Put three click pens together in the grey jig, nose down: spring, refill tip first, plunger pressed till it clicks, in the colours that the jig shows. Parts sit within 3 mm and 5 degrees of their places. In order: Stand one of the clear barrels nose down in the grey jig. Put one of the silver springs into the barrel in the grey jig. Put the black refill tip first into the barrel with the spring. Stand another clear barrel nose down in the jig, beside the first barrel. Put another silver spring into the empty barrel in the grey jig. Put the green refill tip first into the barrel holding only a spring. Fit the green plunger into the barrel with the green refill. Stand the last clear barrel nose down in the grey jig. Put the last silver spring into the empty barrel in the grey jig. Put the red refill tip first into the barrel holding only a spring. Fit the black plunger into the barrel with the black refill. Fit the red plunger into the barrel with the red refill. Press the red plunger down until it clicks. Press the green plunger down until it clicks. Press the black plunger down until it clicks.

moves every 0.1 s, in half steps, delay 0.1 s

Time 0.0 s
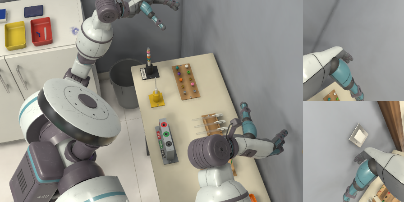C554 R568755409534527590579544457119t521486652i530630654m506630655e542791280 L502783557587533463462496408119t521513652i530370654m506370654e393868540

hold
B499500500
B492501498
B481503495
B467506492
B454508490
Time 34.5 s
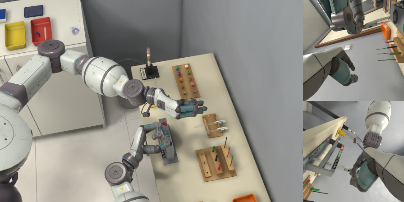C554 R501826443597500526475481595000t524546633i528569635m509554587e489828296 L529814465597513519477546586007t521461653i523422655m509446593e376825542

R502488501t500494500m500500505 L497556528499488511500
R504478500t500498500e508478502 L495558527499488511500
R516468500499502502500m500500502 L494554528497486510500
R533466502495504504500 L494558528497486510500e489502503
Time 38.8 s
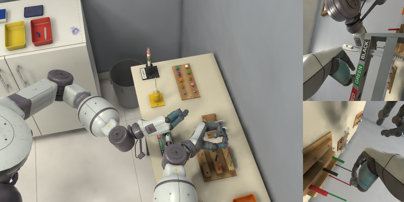C554 R557835444598519504496500600000t524548634i528566636m509554593e495812304 L513830469574515566450578538007t521461653i523422655m509446593e379856527

Rt500501499i500499499 L507502504506504506500
Rt500502498i501496498m500500498 L512502507513510514500
Rt500504497i501494497m500499496 L519506508517516518500
R500492500 L526508507522522523500e488436539
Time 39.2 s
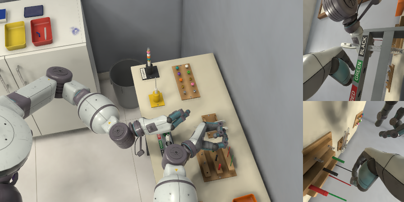C554 R557835444598519504496500600000t524549633i528565635m509554591e495812304 L515830470576516562447570547007t521461653i523422655m509446593e378851531

R501484498t501505497m500500496 L530514503521526525500e491432538
R501468498m500500496 L536518497519532524500e494434533
R501456498m500500496 L541524488517536523500e500444525
R500438500m500500496 L542524486515536519500e506450519
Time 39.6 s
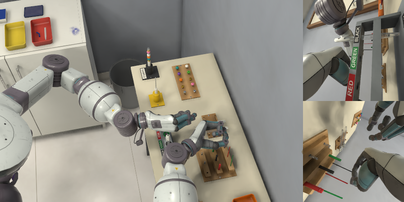C554 R557829444598519504496500600000t524549633i528565635m509554586e496809303 L523834469585521549448553567007t521461653i523422655m509446593e377839537

R500426500500498500500 L537522486511532517500e510456515
R497410501m500500496 L526518489507524513500e509466509
R492400498500496500500 L515510492503516506500e508476506
R471400498500494500500 L506504497501508503500e503486504
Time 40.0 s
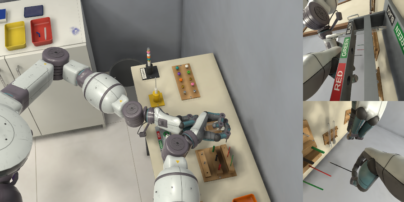C554 R556815444598519505495500600000t524549633i528565635m509554582e496801303 L529838466590525537456545578007t521461653i523422655m509446593e378833539

R449412498500492500500m500501498
R421434499500492500500
R405460499500492500500e496470486
R395478501500492500500
